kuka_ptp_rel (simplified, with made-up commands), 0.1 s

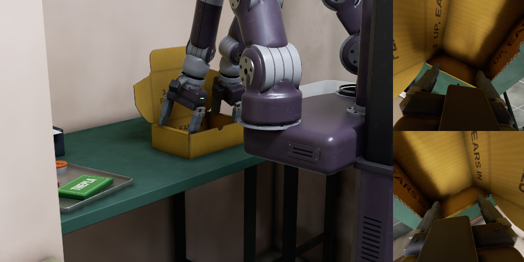R joints -22 22 25 108 -56 20 -5, 443 -101 66, 30 -19 -94, 93 -16 33, 90. L joints -22 23 22 110 -46 20 -18, 440 97 73, 27 15 -95, -95 -10 -29, 89. Torso joints 656. Base. Camera -617 1068 443, 69 -68 -26, -71 -71 -1

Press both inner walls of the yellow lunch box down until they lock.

R: PTP_REL {A1 0.00, A2 0.06, A3 -0.06, A4 -0.02, A5 0.08, A6 0.02, A7 -0.09}
R: GRIP(89.8)
L: PTP_REL {A1 0.00, A2 0.21, A3 0.76, A4 -0.54, A5 -0.91, A6 -0.27, A7 0.96}
L: GRIP(89.6)
